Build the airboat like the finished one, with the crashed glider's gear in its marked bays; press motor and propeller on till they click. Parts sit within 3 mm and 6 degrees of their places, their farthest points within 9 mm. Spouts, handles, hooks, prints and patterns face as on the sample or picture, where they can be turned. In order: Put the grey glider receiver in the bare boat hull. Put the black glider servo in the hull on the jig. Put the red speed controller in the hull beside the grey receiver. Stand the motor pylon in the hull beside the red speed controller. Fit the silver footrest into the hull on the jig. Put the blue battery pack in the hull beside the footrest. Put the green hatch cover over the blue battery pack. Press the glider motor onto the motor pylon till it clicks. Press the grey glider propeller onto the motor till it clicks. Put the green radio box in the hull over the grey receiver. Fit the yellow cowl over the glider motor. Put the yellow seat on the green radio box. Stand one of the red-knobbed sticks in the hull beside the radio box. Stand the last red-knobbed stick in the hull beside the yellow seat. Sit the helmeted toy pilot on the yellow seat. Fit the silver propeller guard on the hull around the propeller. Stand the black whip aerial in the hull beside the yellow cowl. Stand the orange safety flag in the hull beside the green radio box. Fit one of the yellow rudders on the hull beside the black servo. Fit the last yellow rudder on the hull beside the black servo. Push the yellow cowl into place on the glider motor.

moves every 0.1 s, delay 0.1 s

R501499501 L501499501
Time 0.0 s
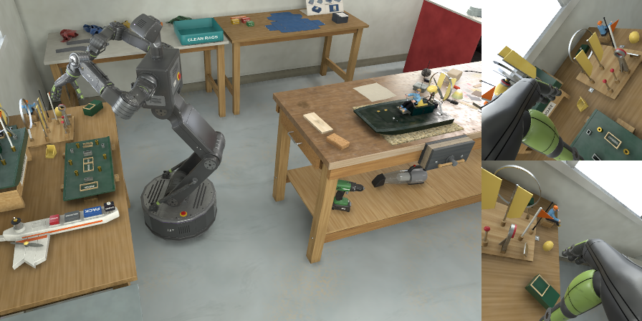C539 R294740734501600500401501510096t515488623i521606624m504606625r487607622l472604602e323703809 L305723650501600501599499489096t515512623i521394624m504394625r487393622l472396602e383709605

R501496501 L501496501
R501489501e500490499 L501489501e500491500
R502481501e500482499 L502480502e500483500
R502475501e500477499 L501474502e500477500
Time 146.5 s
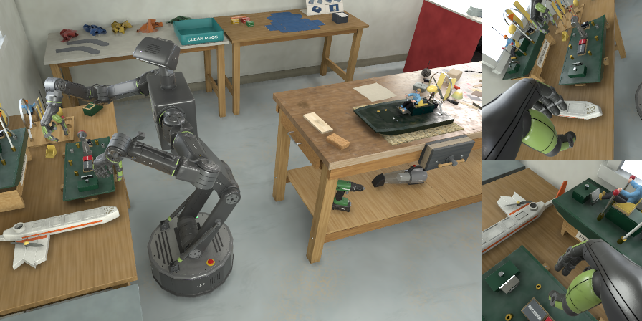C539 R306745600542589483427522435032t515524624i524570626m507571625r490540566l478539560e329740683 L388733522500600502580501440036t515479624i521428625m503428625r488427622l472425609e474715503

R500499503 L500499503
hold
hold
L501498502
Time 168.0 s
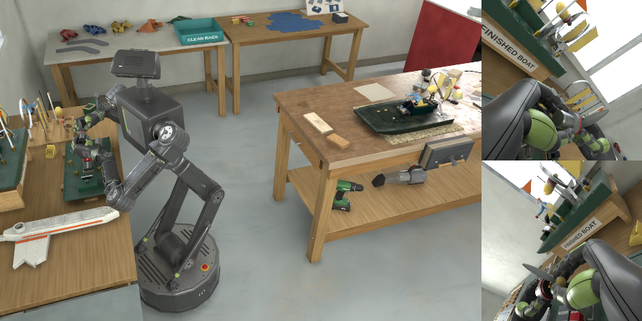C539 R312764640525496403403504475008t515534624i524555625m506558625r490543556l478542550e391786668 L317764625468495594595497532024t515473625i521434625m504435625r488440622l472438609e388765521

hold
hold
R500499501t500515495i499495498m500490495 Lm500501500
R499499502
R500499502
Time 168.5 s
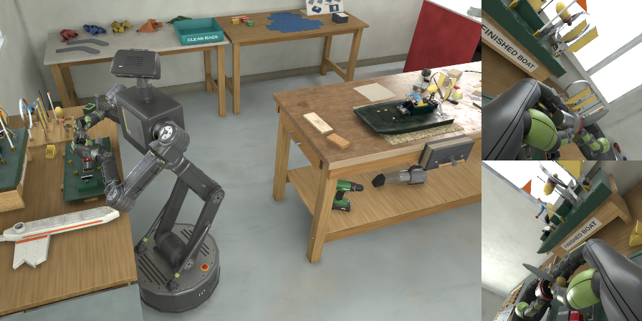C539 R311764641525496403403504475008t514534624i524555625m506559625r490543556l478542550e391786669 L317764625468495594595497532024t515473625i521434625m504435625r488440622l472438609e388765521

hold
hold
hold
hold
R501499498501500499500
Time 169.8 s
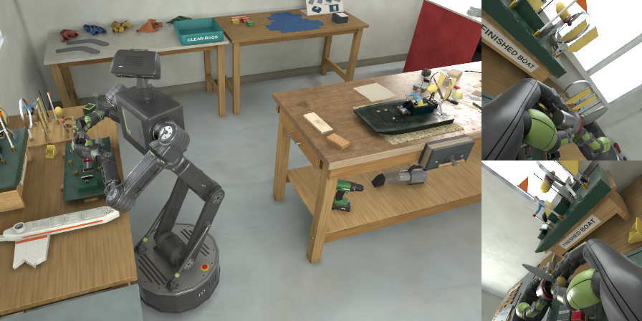C539 R312763639524497403403508476008t514534624i524555625m506559625r490543556l478542550e392786669 L316764625468495594595497532024t515473625i521434625m504435625r488440622l472438609e388765521

R503499494
R502499494
R500499500t501518494i498494498m500488494
hold
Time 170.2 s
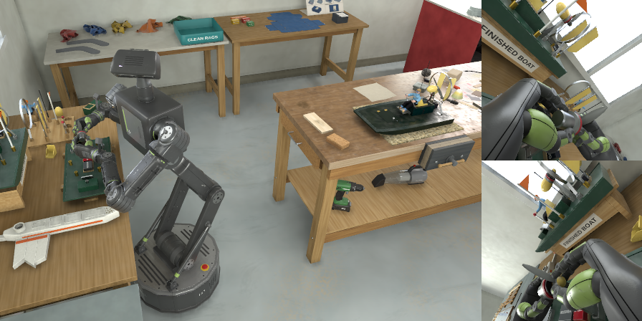C539 R312763637524497403403508476008t514534624i524554625m506558625r490543556l478542550e393786668 L316764625467495594595497532023t515473625i521434625m504436625r488440622l472438609e389765521

R501499499
hold
Lm500499500
hold
Rt502522492i499492497m498487494
R501499497t503526489i498490496m498485492 L500499500e501503503
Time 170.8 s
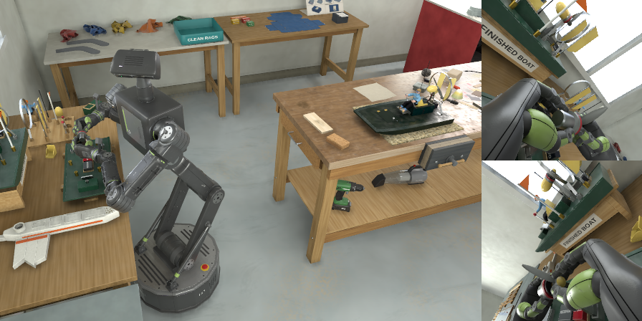C539 R312763638524497403403508476008t514534624i524554625m507558625r490543556l478542550e393786668 L317764625468495594595497532024t515473625i521434625m504435625r488440622l472438609e389765521

R502499496501500499500 L500499502e502506505
R503499496t503529487i497488495m499482491 L500499503e503507506
R503500495t504532485i497486494m499480490 L500499504e502507507
R503499494t504535482i496485493m497479488 L500499505e502507507
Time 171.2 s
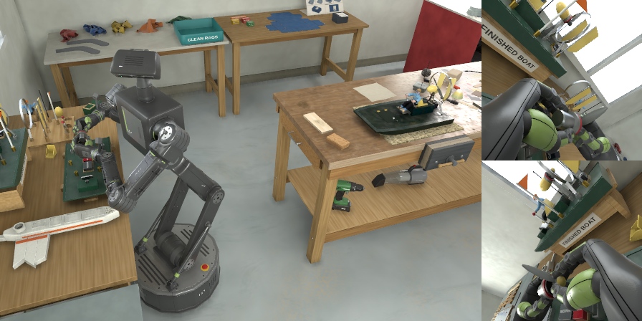C539 R313763637524498403403509476007t515534624i524554625m508559625r490543556l478542550e393786668 L316764625467495594595497533024t515474625i521434625m504436624r488440622l472438609e390767522

R503499493500499500500t504536482i496484493 L500499506i500501500m500500501e501506508
Rm500478488 Le500504507
Ri498485494
hold
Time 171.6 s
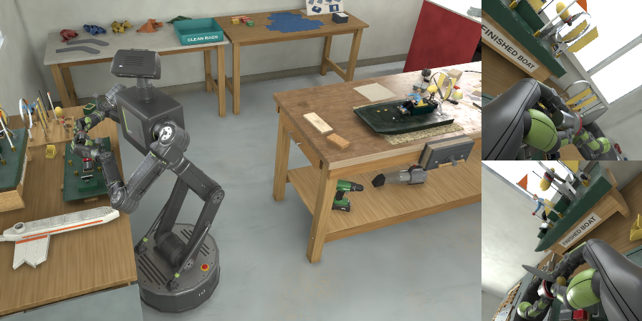C539 R313763637524497403403509476006t515535624i524553625m506558625r490543556l478542550e393786668 L316764625467495594594497533024t515474625i521435625m504436624r488440622l472438609e391769523

hold
R502499495 L501499504
R501499497 L501499502e502505503
R500499499 L501499500e503505502
R500499500t502529487i496489495m500484491 L502499498t500498500
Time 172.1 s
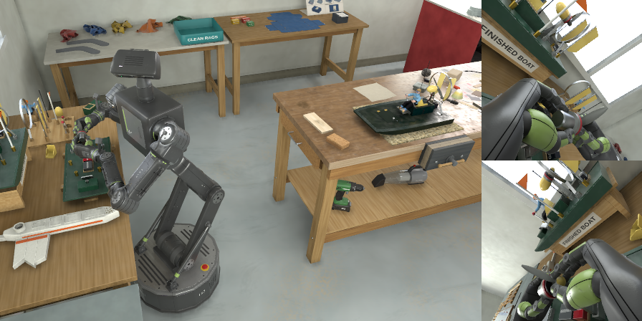C539 R312764637524497403403509476005t516534624i525553625m505557625r490543556l478542550e393786668 L316764625467495594595497532024t515474625i521435625m504436624r488440622l472438609e392769523

R500499501t500510497i498496499m501494498 L502499497t500499500
R499499502t500499500i500501500m502501500 L501499496t500502500i500499500m500499499r500499500l500499500
Rt501497500i501503500m502503500 Lt500504500i500497500m500497499r500496500l500496500
Rt501496499i501505499m500505499 L501499498t500506500i500495500m500495500r500494500l500494500
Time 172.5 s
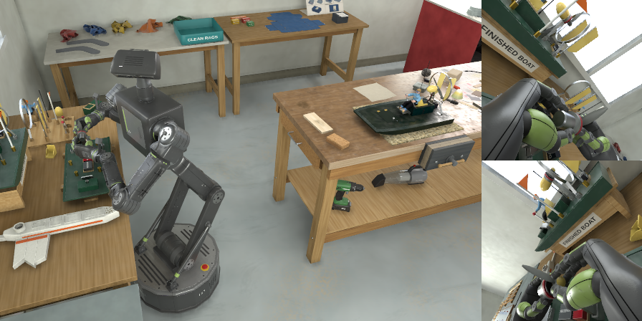C539 R312763638524498403403509475008t515533624i524554626m504558626r490543556l478542550e392786669 L317764624468495594595497532024t515474625i521434625m504435625r488440622l472438609e393770522

R501499500t500495500i501511500m501507500r500498504l501498503 Lt500504500i500495500m500494501r500488500l500489500
Rt500497500i499510500m502504500r500499503l501497504 Ll500491500
Rt499500500i499505500r500498507l500498504 Lm500497500
Rt500501500i499501500m501499500r500499504 Li500499500
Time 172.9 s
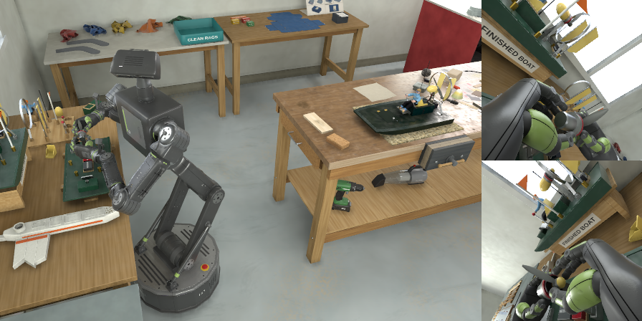C539 R312763638524498403403509475022t515528624i525565625m505565625r490542559l478540554e392786669 L317764624468495594595497532035t515479625i521428625m504429625r488428622l472426609e393770522

Rr500500504l500501504
R500499500t500501501r500500502 L501500497
R498499507r500500502 L504500489t500499500
R496499516501500500500t500493500i500507500m500508500r500500502l500500501 L508500479
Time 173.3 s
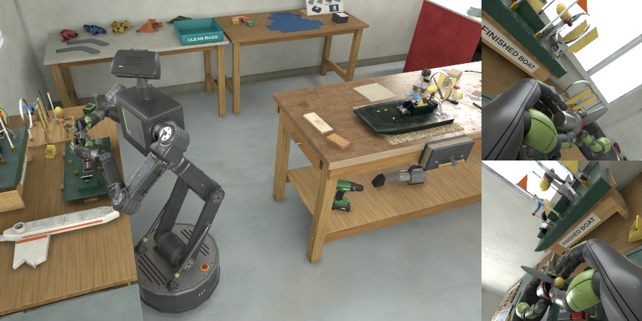C539 R312764639524498403403509475020t515529624i524565625m506564625r490541564l478540558e392786670 L317765623468495594595497532037t515479625i521428625m504428625r488427622l472426609e394770521

R490500521504500501500t500481500i500519500m500520500r500500502 L512499470
R482501520508500502500t500477500i500522500m500523500r500499501 L516498463
R469504505514499504500r500499501l501499501 L524495456
R459507487521498505500 L531491451
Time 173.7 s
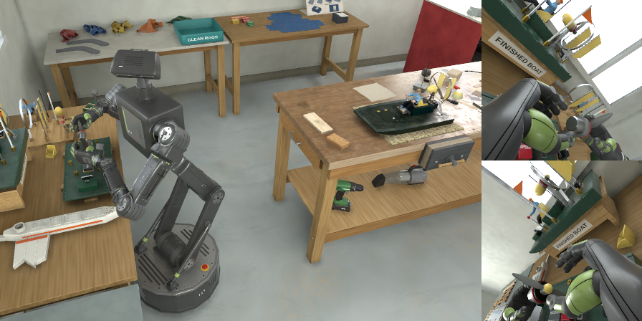C539 R307764647524504403403509476053t515513625i524581625m506582626r490541566l478540558e387784676 L321764612467495594595497532036t515478625i521428625m504428625r488427622l472426609e401769512

R455507473525498506500 L535488448
R457507467526499507500 L537487448
R460507468524499507500 L539486449
R464506471521499506500 L540486450
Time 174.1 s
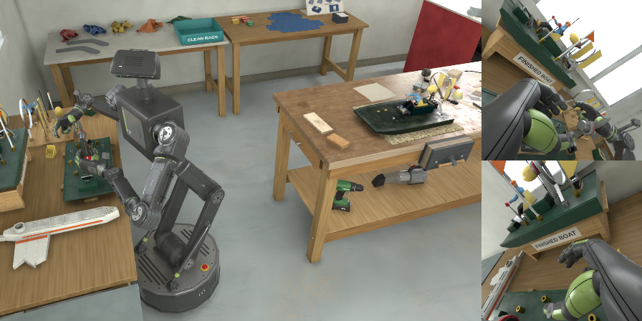C539 R289769638526537411403510476068t515505625i524588625m506588625r490540566l479539559e369781685 L335760591467495594594498533036t515478625i521428625m504428625r488427622l472426609e421763495

R470504478516500505500 L540486450
R478503486511501504500 L539485449498501500500
R489502493506501502500 L539484449490504497500
L539483450482507495500
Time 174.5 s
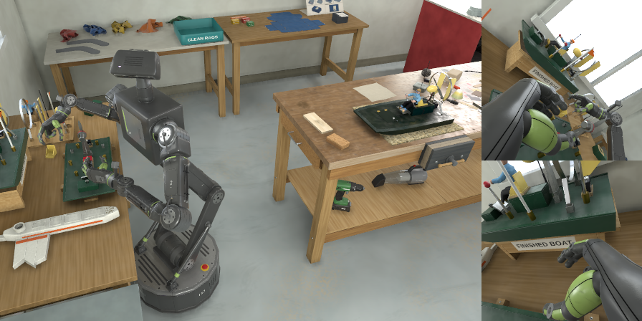C539 R276773629524559423403509476068t515505625i524588625m506588625r490540566l479539559e353776689 L352754569468497595595498532036t515478625i521428625m504428625r488427622l472426609e452756489

L538481450477509494500
L537481450474511494500
L537480451471511495500
R500499500 L537480451470511496500
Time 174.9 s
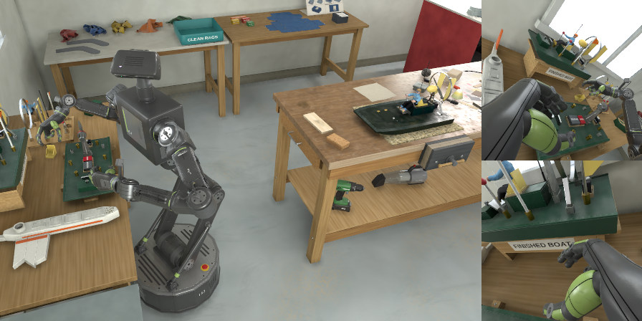C539 R275773629523561424403509477068t515505625i524588625m506588625r490540566l479539559e353776689 L371748545482535592598499519036t515478625i521428625m504428625r488427622l472426609e479727488

L537480451469512496500
L537480452468512497500
L537481452467512499500
L538482453467512500500
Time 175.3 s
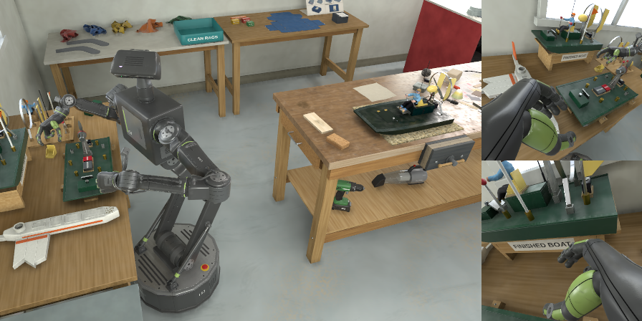C539 R275773629523561424403509477068t515505625i524588625m506588625r490540566l479539559e352776689 L388741524498573568600500504036t515478625i521428625m504428625r488427622l472426609e488717494

L538483453467512502500
L538484454468512503500
L538485455471511503500e520493518
L535486457475509503500
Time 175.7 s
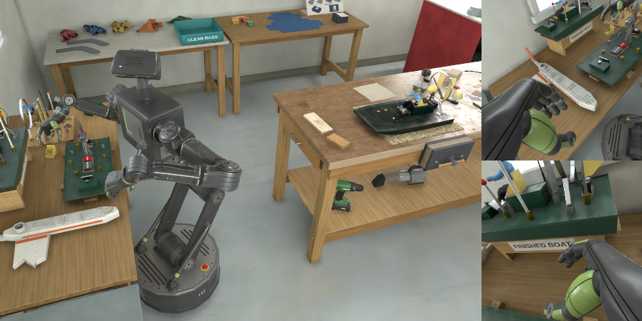C539 R275773628523561424403509477068t515505625i524588625m506588625r490540566l479539559e352776689 L402736506503595532599501489036t515478625i521428625m504428625r488427622l472426609e495713499

L528489465481507503500
L520493475487505502500
L511497486493503501500
hold
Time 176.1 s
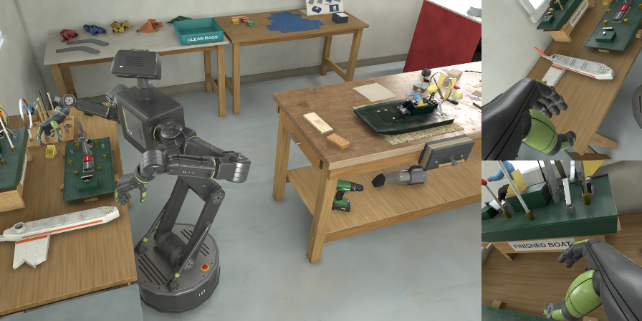C539 R275773629523561424403508477068t515505625i524588625m506588625r490540566l479539559e352776689 L415732490500600503598501479036t515478625i521428625m504428625r488427622l472426609e501711506

hold
hold
L499499500
L499499500
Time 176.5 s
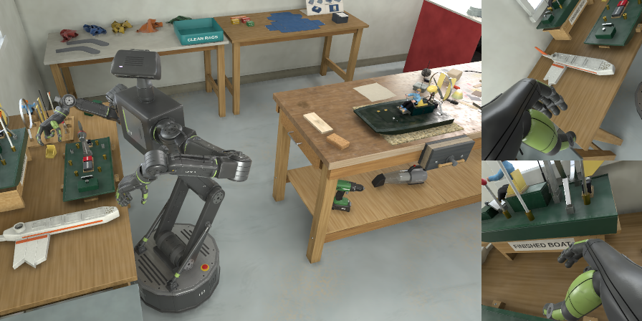C539 R275773629523561424403508477068t515505625i524588625m506588625r490540566l479539559e352776689 L415732489500600501597500478036t515478625i521428625m504428625r488427622l472426609e502711507

R499500500 L498499501
hold
hold
L499500500
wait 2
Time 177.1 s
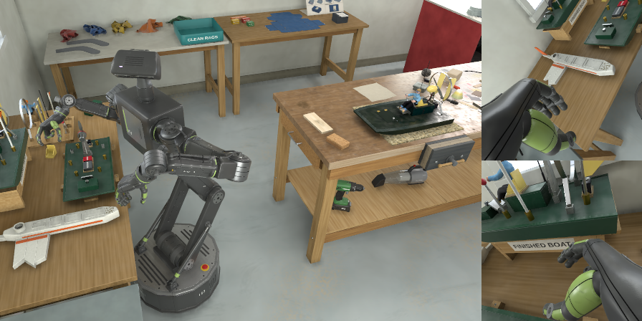C539 R275773629523561424403508477068t515505625i524588625m506588625r490540566l479539559e352776689 L415732489500600501597500478036t515478625i521428625m504428625r488427622l472426609e502711507

B497499494
B491498483
B483496469
B476494456
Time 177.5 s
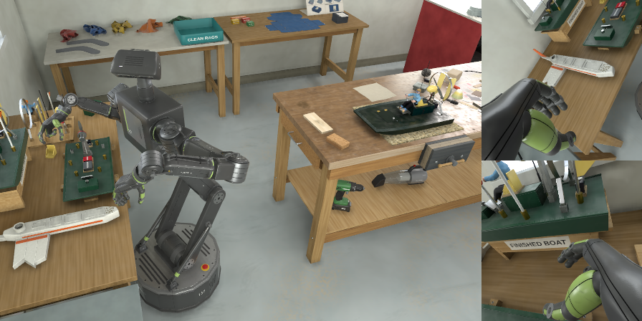C539 R277773634521561423402509480068t515505625i524588625m506588625r490540566l479539559e355776692 L412733490500600502597500474036t515478625i521428625m504428625r488427622l472426609e500711506

R502499504 B470493445
B465493436
B461493430
B459492425
